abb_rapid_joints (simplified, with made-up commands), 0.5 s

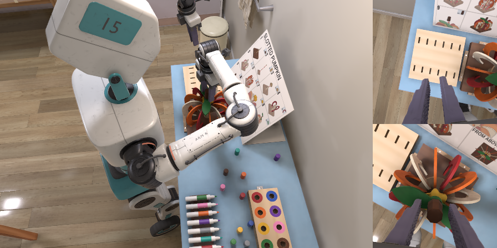R joints 104 4 -96 90 -76 85 -98, 398 56 210, 0 0 -100, 4 -100 0, 50. L joints 109 59 -86 109 -80 101 -129, 444 281 304, 14 0 -99, 0 -100 0, 19. Torso joints 392. Base. Camera 83 -537 1138, 16 47 -87, 91 -41 -6
T_ROB_R: MoveAbsJ [103.5,3.7,-95.5,89.9,-76.4,85.4,-97.6], v10, fine, tool0;
T_ROB_R: g_MoveTo 50.3;
T_ROB_L: MoveAbsJ [108.8,59.0,-86.1,108.7,-80.2,100.6,-129.1], v10, fine, tool0;
T_ROB_L: g_MoveTo 19.0;
Set_torso [391.8];
Set_base [0.0,0.0,0.0];

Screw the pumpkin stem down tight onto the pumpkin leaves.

T_ROB_R: MoveAbsJ [103.5,3.7,-95.5,89.9,-76.4,85.4,-97.7], v10, fine, tool0;
T_ROB_R: g_MoveTo 10.3;
